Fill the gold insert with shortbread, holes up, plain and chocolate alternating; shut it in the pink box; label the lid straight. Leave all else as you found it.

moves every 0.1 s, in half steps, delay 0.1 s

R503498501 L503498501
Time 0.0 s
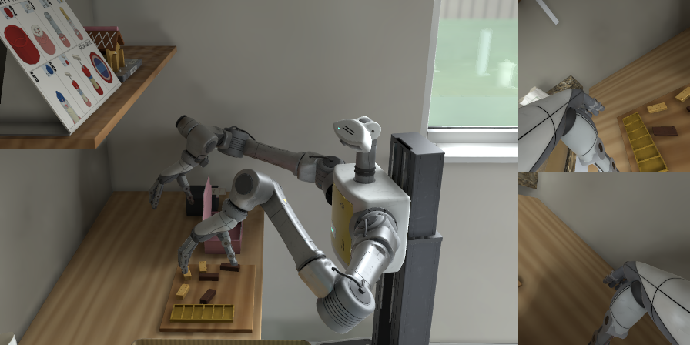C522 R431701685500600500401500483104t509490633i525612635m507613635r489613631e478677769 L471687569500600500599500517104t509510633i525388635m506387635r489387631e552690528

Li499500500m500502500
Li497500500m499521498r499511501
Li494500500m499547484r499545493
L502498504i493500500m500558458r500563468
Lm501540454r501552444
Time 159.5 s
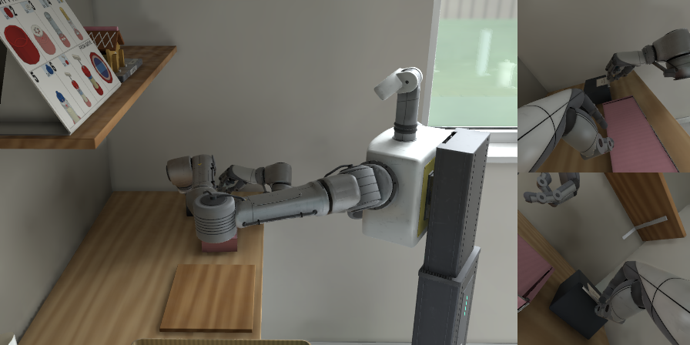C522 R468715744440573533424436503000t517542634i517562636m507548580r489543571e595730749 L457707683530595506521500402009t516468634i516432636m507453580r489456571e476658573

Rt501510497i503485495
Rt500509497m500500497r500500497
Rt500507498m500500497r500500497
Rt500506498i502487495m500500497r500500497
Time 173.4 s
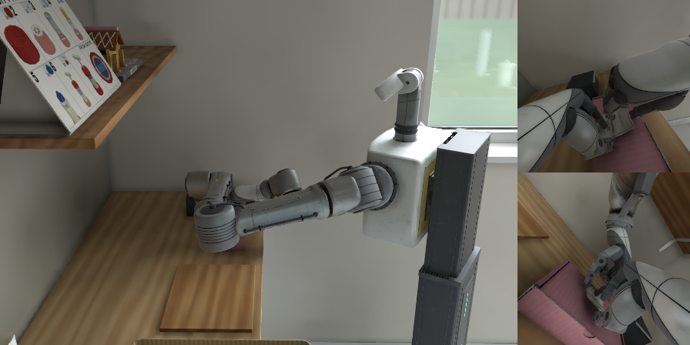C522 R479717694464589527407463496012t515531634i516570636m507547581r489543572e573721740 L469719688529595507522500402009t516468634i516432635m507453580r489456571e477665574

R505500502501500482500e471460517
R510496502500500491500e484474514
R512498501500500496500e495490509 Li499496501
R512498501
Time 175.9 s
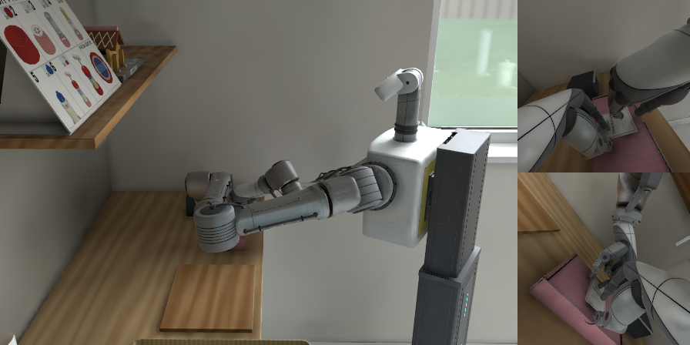C522 R483717694477593528403477496012t515531634i516570636m507547581r489543572e568713745 L469719688529595507522500402008t516467634i516432635m507453580r489456571e477665574

R511480524498500516500 L498492510
R507486541499500522500 L492490521
R501494552499500531500 L489492529t500501500i499500500
R498498560498502536500 L492504521i501505499
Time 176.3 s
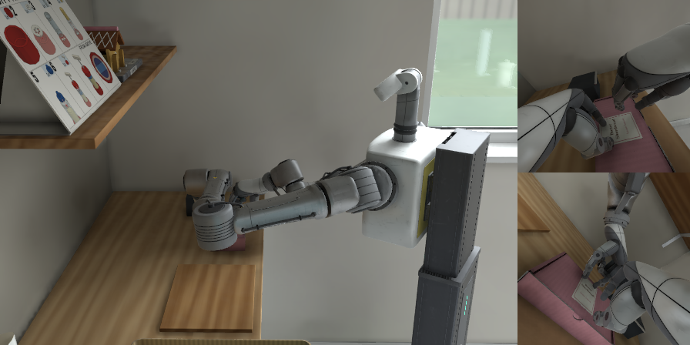C522 R483715701465590527406465497012t515531634i516570636m507547581r489544572e573714749 L467718691530595506522500402011t516467634i515425637m507453580r489456571e476665576

R497500558498502534500e569520542 L498512510i501506499
R498504549498500529500e560516532 L499510503
R497510538500500524500
R499518522 Li500503499
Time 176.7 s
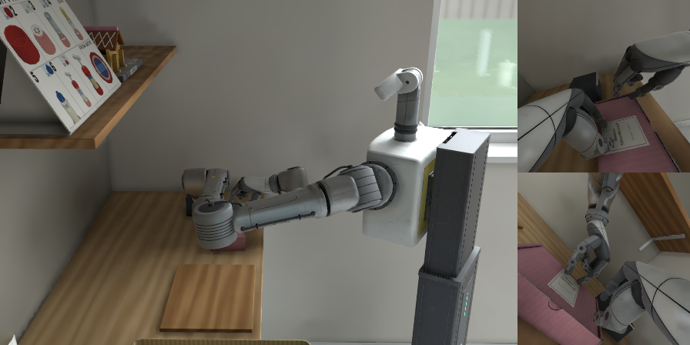C522 R482714712446580526417444498012t515531634i516570636m507547581r489544572e587719758 L466719694530595507522500403010t516468634i517430636m507453580r489456571e475666579

R499522507500500504500
R500514500
L504508498m500500499
L511506500r500500499
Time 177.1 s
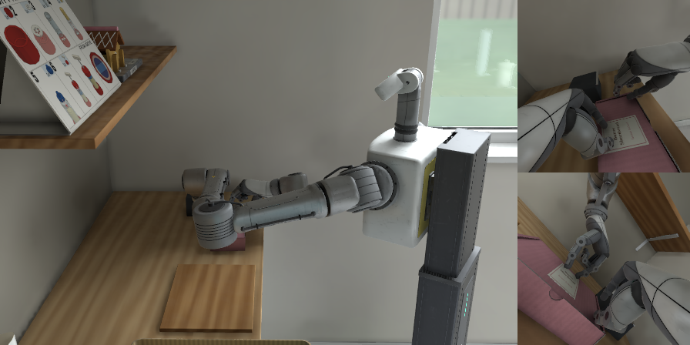C522 R482717714443578526419441498010t516533634i516570636m507547581r489544572e592722758 L466719693530595506522500403008t516467634i517432635m507453580r489456571e475666580

Rt499497501 L518506501m500500499
L527506501m500500499r500500498
L530506500i500499500
Rt499496501 L533506501
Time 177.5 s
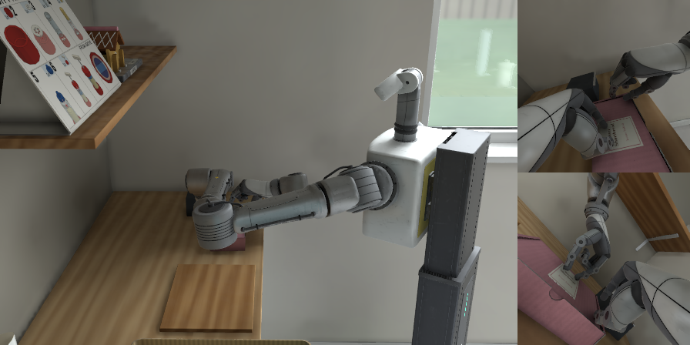C522 R482717713443578526419441498010t516533634i516570636m507547581r489544572e592722758 L469719694529595506522500402007t516466634i517433635m507453579r489456570e475666579

L533506501
Rt499495501 L533506501
L533506501m500500499
L531504501
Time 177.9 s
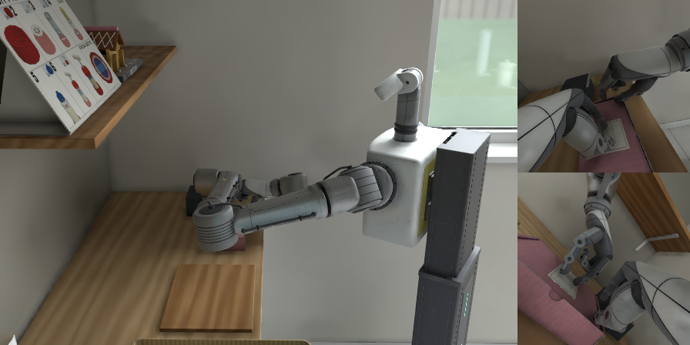C522 R482717713443578526419441498010t516532634i516570636m507547581r489544572e592722758 L475720694529595506522500403007t516465634i517432635m507453579r489457569e476667578

Rt499494501 L530504500e500500500
L529504500
L527504501
Rt499493501 L521506502
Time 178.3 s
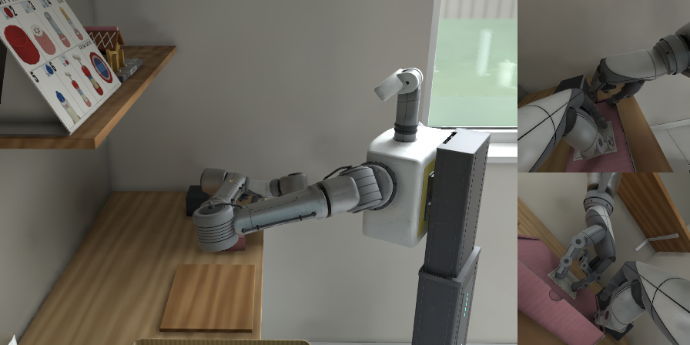C522 R482717713443578526419441498010t516532634i516570636m507547581r489544572e591722758 L481720694529595506522500403007t516466634i517432635m507453578r489457569e476667578

L517506499
L513506499
L506508499
Rt499493501
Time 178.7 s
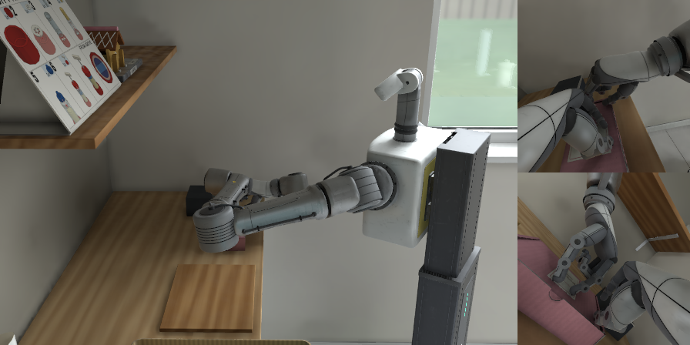C522 R482717713443578526419441498011t515532634i516570636m507547581r489544572e591722758 L483720694530595506522500402007t516465633i517432635m507453578r489457569e476668578

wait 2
R501490502t499492501 L504488500
R503474501t498491501i500502500 L504470498
R508462499t499492500i500505500 L499452487t499505501i499495501m500500501r500500501
R517456495501500497500i500508500e480478509 L499446472t498512500i499488501m500500502
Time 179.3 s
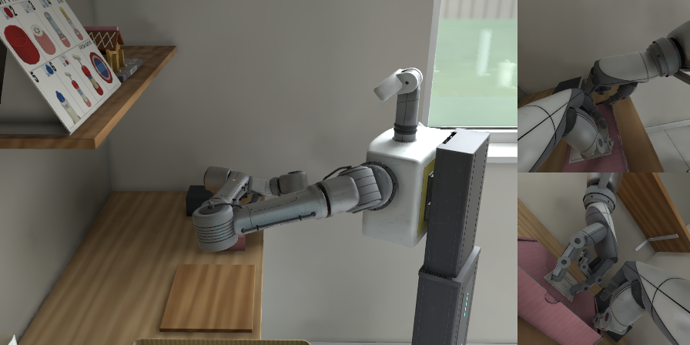C522 R481715714443578526419441498018t514525635i516570636m507547581r489544572e590721758 L483717694530595506522499403009t516467634i517432635m507453578r489457569e476666578

R526448490499500494500t500496499i500510500e476472511 L495438459t497516500i499484501r500500502
R534442487501500493500t499494499i500511500e472474506 L491434449i500487500
R535440485501500493500e469474503 L489432446
R535444485500500491500 L489436446
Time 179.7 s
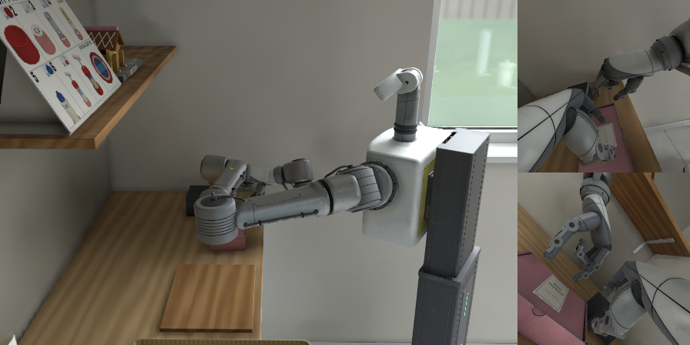C522 R486704712445580526417444498029t513519634i516582636m507547580r489544572e586716760 L481705686529595507522500403031t513482634i516416636m507453580r489457571e478657569

R528454490 L490444454
R522466495500502496500 L494458468
R513482499 L497476484
hold
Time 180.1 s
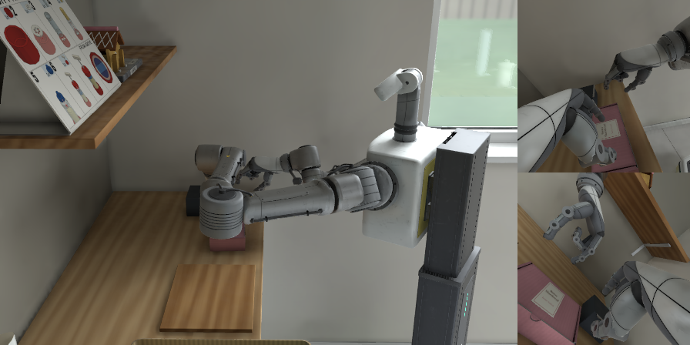C522 R492695709449582526415448498034t513516634i516586636m507547580r489544572e580712760 L479693676530595507522500403034t513484634i516414636m507453580r489457571e481648560

hold
R502498499
hold
hold
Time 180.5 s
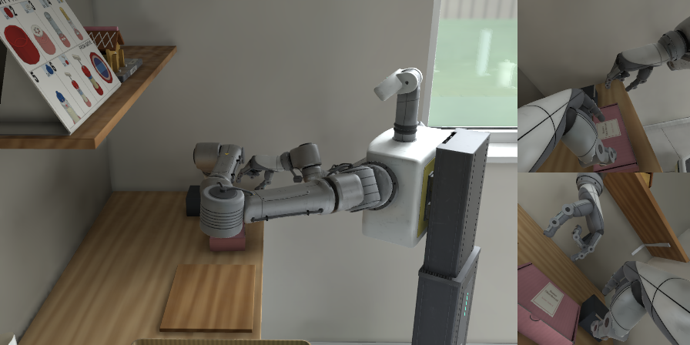C522 R492694709450582527414448498034t513516634i516586636m507547580r489544572e580712760 L478692675530595506522500403034t513484634i516414636m507453580r489457571e482647560

hold
hold
hold
hold
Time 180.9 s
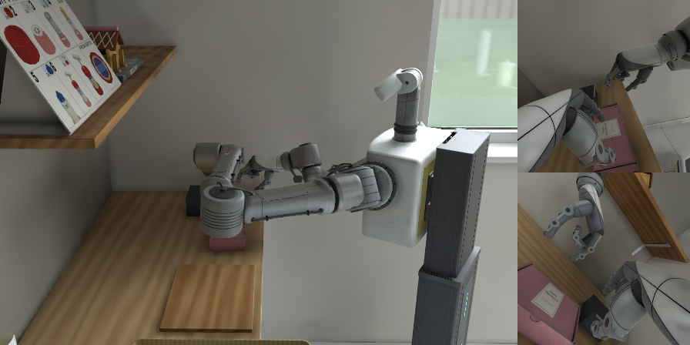C522 R492694709450582527414448498034t513516634i516586636m507547580r489544572e579711760 L478692675530595506522500403034t513484634i516414636m507453580r489457571e482647560

hold
hold
hold
hold
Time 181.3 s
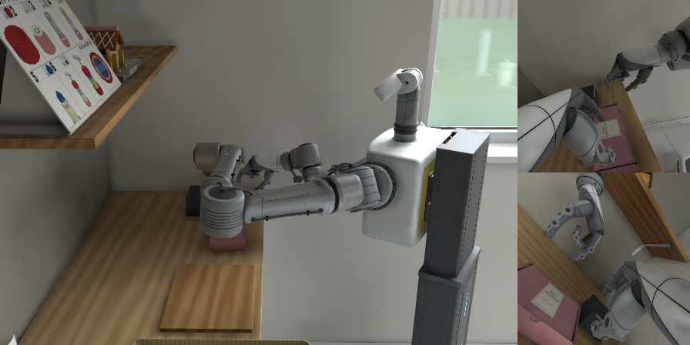C522 R492694709450582527414448498034t513516634i516586636m507547580r489544572e579712760 L478692675530595506522500403034t513484634i516414636m507453580r489457571e482647560

done
